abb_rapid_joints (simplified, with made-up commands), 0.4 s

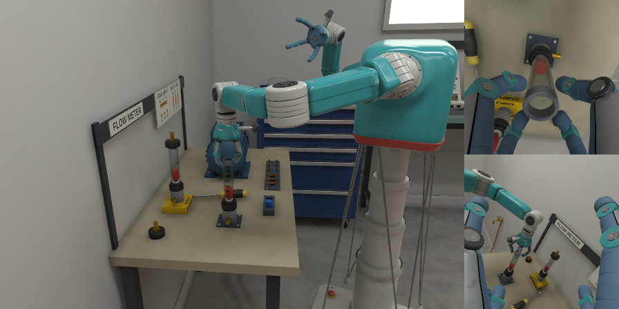R joints 54 34 -17 139 66 -59 134, 343 -9 566, 29 95 -7, 89 -30 -34, 126, tips 0 -73 123, 72 0 123, 0 72 123, -72 0 123. L joints 56 68 -57 97 -97 87 -156, 468 367 220, 0 1 -100, -96 27 0, 43, tips 0 28 123, 29 0 123, 0 -28 123, -28 0 123. Torso joints 544. Base. Camera -10 1284 628, 42 -84 -35, -90 -44 -2
T_ROB_R: MoveAbsJ [53.8,33.6,-17.3,138.5,66.0,-58.5,133.6], v10, fine, tool0;
T_ROB_R: g_MoveTo 126.1;
T_ROB_R: Set_thumb [0.0,-72.6,123.2];
T_ROB_R: Set_index [72.4,0.0,123.3];
T_ROB_R: Set_middle [0.0,72.4,123.3];
T_ROB_R: Set_ring [-72.4,0.0,123.3];
T_ROB_L: MoveAbsJ [56.4,67.6,-57.0,97.2,-97.3,87.1,-156.1], v10, fine, tool0;
T_ROB_L: g_MoveTo 43.0;
T_ROB_L: Set_thumb [0.0,28.0,122.8];
T_ROB_L: Set_index [28.9,0.0,122.8];
T_ROB_L: Set_middle [0.0,-28.4,123.1];
T_ROB_L: Set_ring [-28.3,0.0,123.0];
Set_torso [544.3];
Set_base [0.0,0.0,0.0];

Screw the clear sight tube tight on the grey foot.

T_ROB_L: MoveAbsJ [55.4,67.0,-55.4,97.3,-98.3,88.3,-113.4], v20, fine, tool0;
T_ROB_L: Set_index [28.5,0.0,123.0];
T_ROB_L: Set_middle [0.0,-28.7,123.1];
T_ROB_L: Set_ring [-27.8,0.0,123.0];
Set_base [0.2,0.0,0.0];
